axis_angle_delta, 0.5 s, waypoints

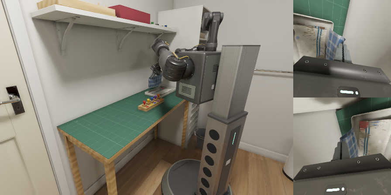R 766 -234 966, 56 21 -80, -75 -28 -60, 2. L 690 -28 967, 56 21 -80, 75 28 60, 3. Base. Camera -476 781 1263, 79 -51 -34, -54 -84 0

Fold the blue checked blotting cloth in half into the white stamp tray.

right position: -1.6 -1.3 -6.5; rotation: -0.35 0.86 -0.38 2.7; gripper: 0.0
left position: -1.2 -1.2 -6.5; rotation: -0.35 0.84 -0.42 2.4; gripper: 0.5
base: 0.0 0.0 0.0
